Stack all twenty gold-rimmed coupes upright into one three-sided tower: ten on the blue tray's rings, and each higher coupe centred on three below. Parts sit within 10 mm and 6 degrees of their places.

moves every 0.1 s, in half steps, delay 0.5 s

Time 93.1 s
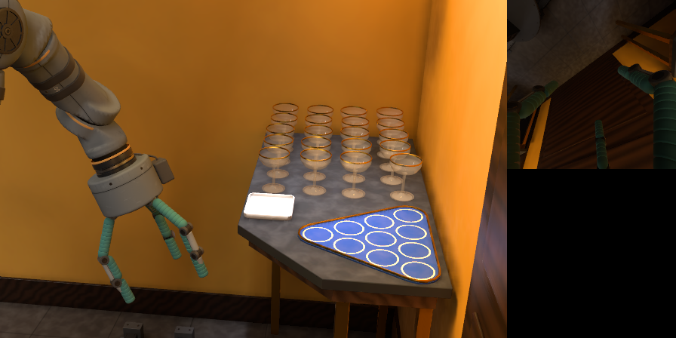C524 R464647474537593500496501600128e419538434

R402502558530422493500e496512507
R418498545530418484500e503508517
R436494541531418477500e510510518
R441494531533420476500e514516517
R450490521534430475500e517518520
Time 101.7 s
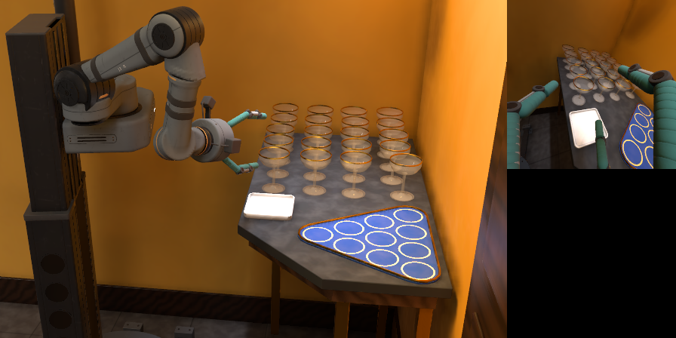C524 R499647629555528579555417491128e462568569

B502525474
B501522477
B500519480
B500516483
B500513486
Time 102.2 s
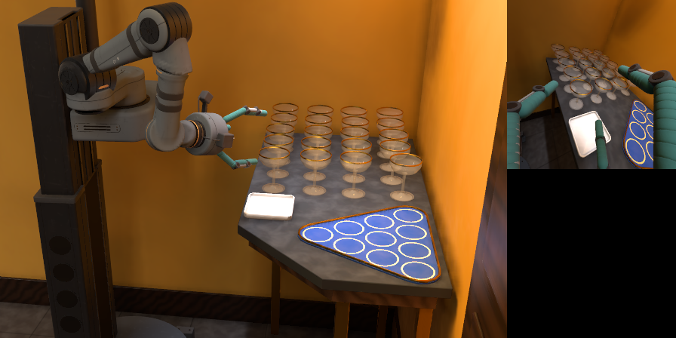C524 R499647635564528572553417484128e455568580

B500510489
B500507492
B500504495
hold
hold
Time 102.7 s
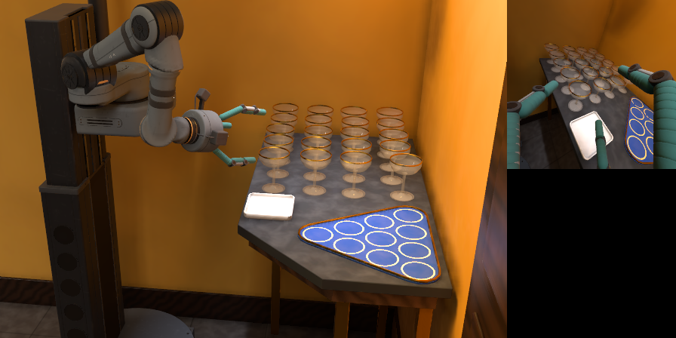C524 R498647638569528567552417481128e450568586

R500502500500500500460
R500512503500500500460
R501524507500498500460
R503538508500498500460
R503546508500498500460
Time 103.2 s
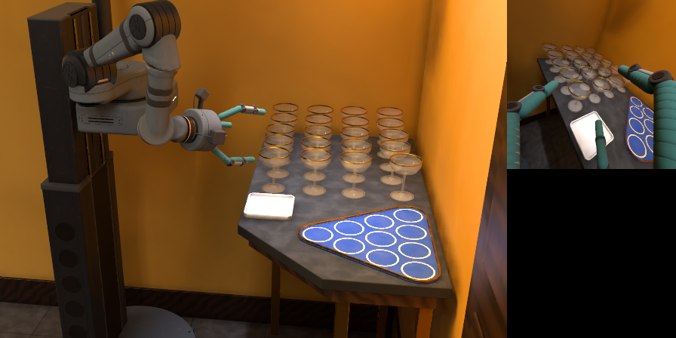C524 R498647638570528566552417480128e449568587

R501550510500498500460
R501548510500500500460
R501548510499500501460
R501550510499498501460
R501550510499498501460
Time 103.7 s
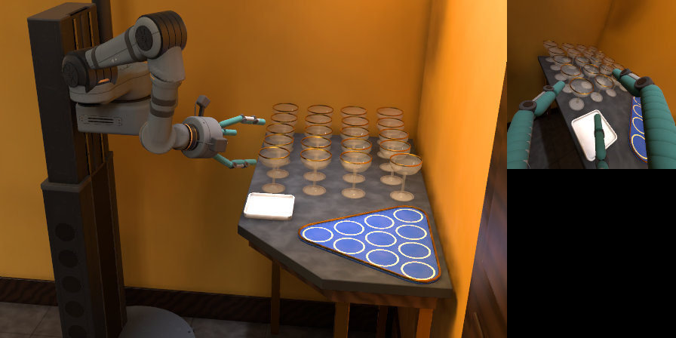C524 R499655640569527567552417480098e454577585

R501548510500498500463
R501546510
R501544510499498501500
R501536507
R501526504
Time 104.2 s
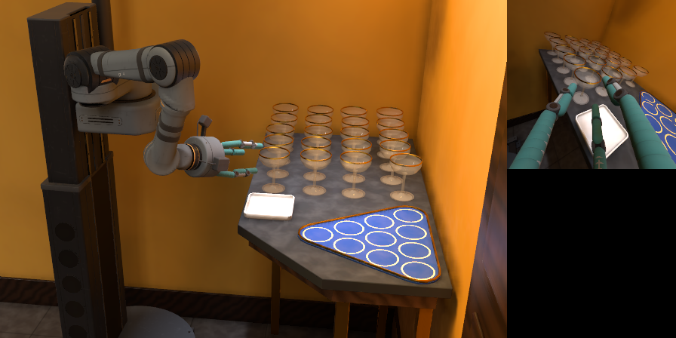C524 R499668643568527568552417481053e460591584

R500514503
hold
hold
hold
R510508510
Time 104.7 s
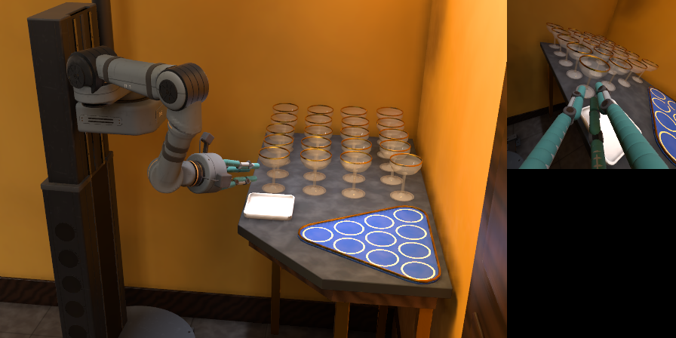C524 R499679645567527569552417482025e463602584

R523516523
R537526537
R547534544
R545534545
R542528542
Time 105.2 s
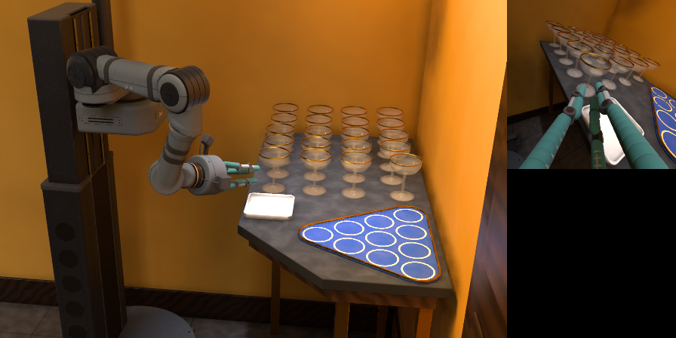C524 R500680646567528569552417482025e465603585

R535522535
R528516528
R520510520
R514504514
hold
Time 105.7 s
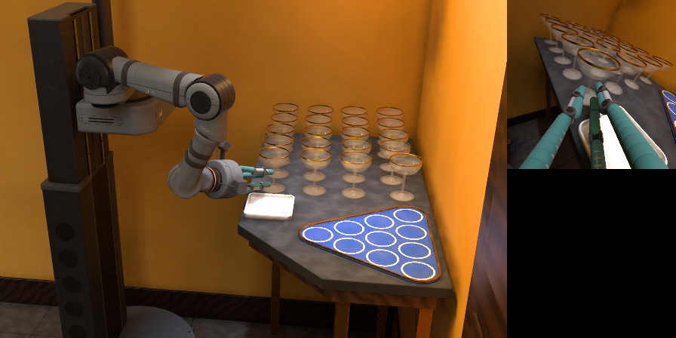C524 R511688657567527569553417482025e480612599

hold
hold
hold
R500502500500500500485
hold
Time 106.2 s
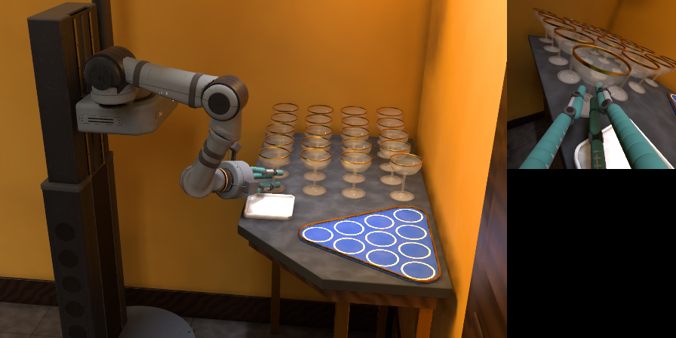C524 R516690662567528569553417482025e485614606

hold
hold
hold
hold
R500496500
R500484497
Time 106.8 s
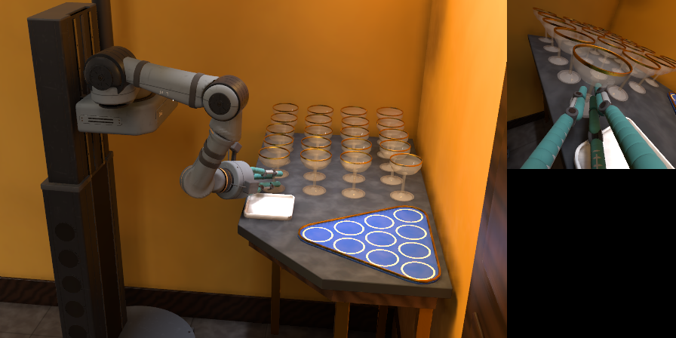C524 R516690662567528569552417482016e485614606

R503470492500502500500
R510456465500510500500
R518448439501518499500
R531454418501526499500e467450462
R545466407501530499500
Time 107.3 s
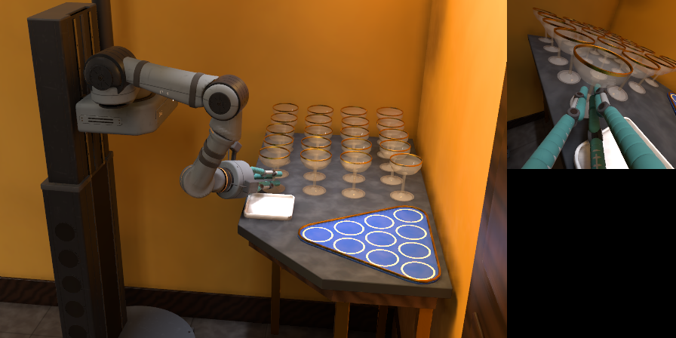C524 R516689662567528569553417482015e485613606

R557476404501532499500
R565486404499534499500
R571494407499534499500
R571498410500534500500
R572502408500534500500
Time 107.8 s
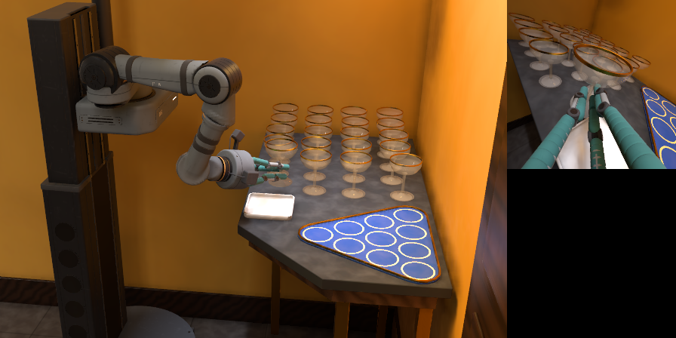C524 R523678645579528555549417473015e480600598

R572504408500536500500
R574504410500536500500
R574504410499534499500
R571506410499534499500
R571506410500534500500
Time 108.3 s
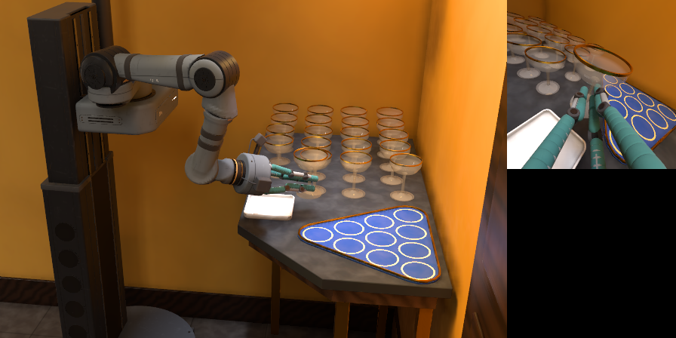C524 R542676619592528529538417459015e480597595

R571506410499534501500
R571506412499534501500
R571508412500534500500
R569508411500534500500
R568508412499534501500
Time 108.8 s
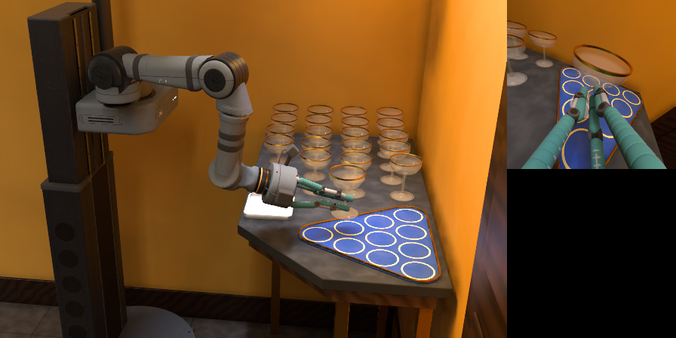C524 R561677595596527500523417449015e486599597

R564506417499534501500
R557506429500530500500
R548504441500524500500
R534504458499516501500
R523504472499512501500
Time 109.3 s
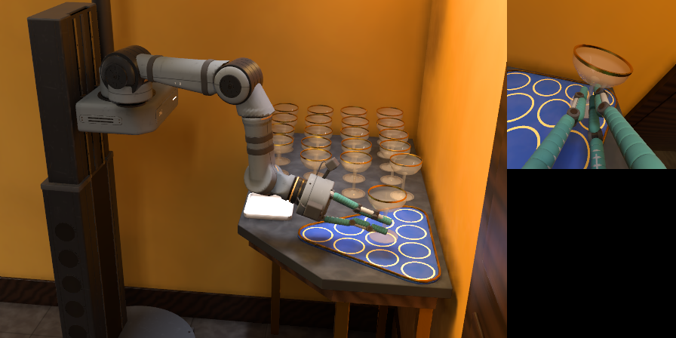C524 R580679570592527471507417445015e495603600

R510500487
hold
hold
R501500501
hold
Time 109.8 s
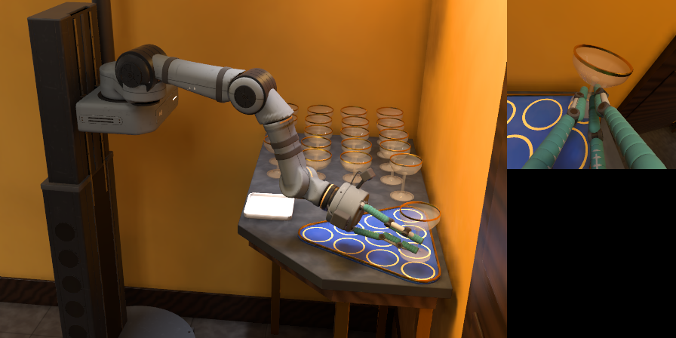C524 R592680555584527453496417445015e501610602

R501502501
R503508497
R506516494
R504524496
R504530499
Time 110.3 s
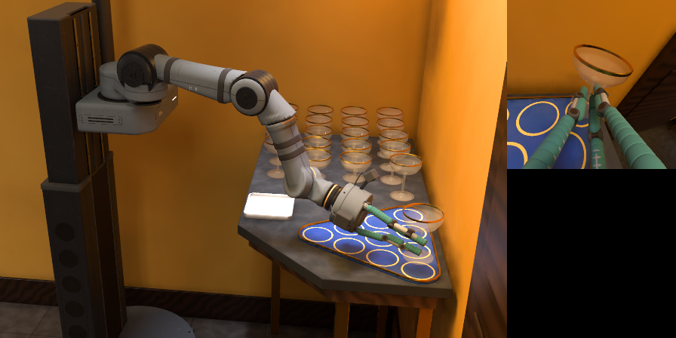C524 R592680555584527453496417445015e502610603

R501528501
R500522500
R500514500
R500512500
hold
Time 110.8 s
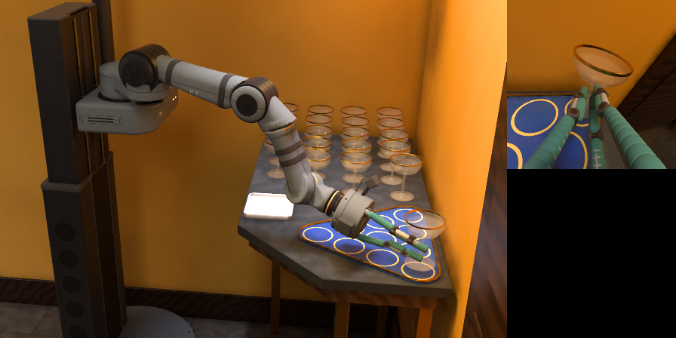C524 R593685554584527453496417445015e502616603

hold
R497504500501500501510
hold
hold
hold
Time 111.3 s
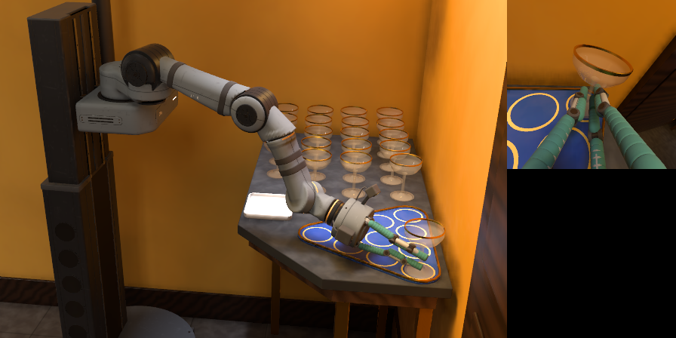C524 R593689554584527453496416445015e502620603

hold
hold
R487496507
R469490517
R449486528
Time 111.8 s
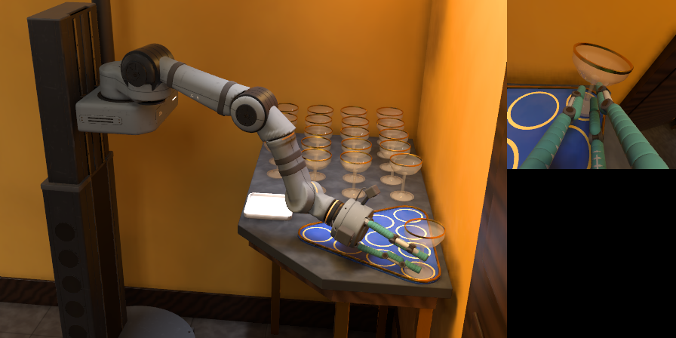C524 R593690554584528453497417445025e502620603

R434484541499498499500
R426484557499490499500
R426484568500482500500
R429488579500472500500
R435490585501466499500
R438494588501464499500
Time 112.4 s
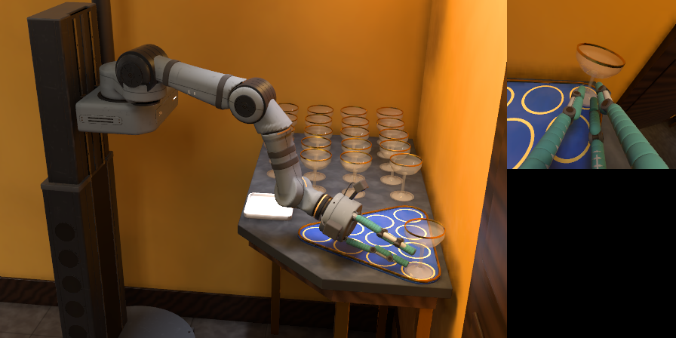C524 R583687560584528453497417445025e500612603

R442494589499462499500
R443494588499460499500
R443494588501460499500
R445494586501460499500
R448496586500460500500
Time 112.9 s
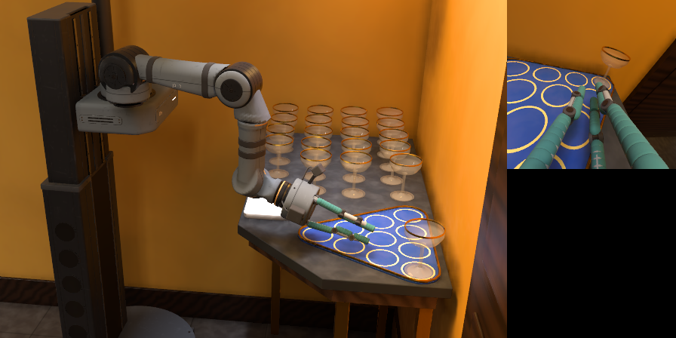C524 R564684581593528475510417445025e491605602

R449496585500460500500
R449494585501460499500
R448494583501462499500
R445496583500462500500
R446496585500460500500e482496490
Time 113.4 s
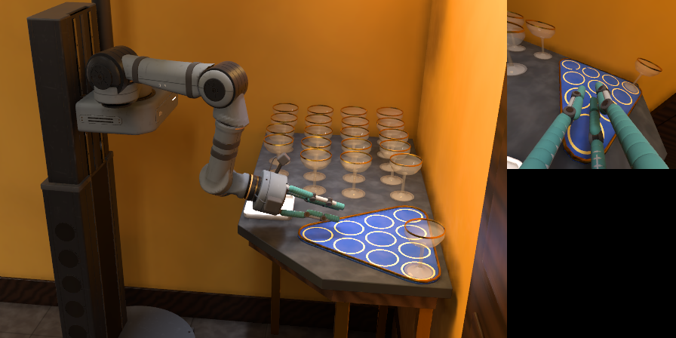C524 R549683604596528508528417452025e483603596

R446496585500460500500
R446496585500460500500
R446496585500460500500
R446496585500462500500
R446496585500462500500
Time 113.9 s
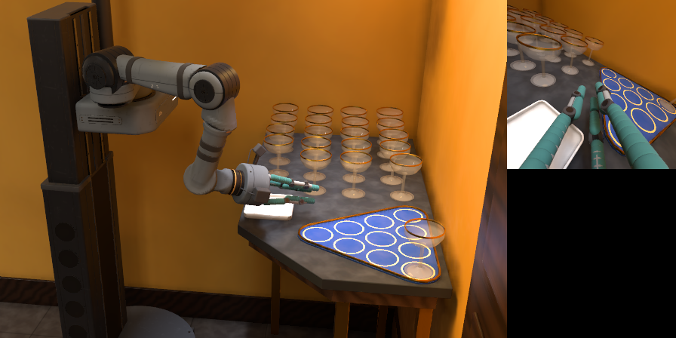C524 R535681626588528539542417464025e479603592

R448496583501462501500
R449496579501464501500
R458496568500468500500e513498527
R465496555500474500500e507496527
R475496540500480500500e510496518
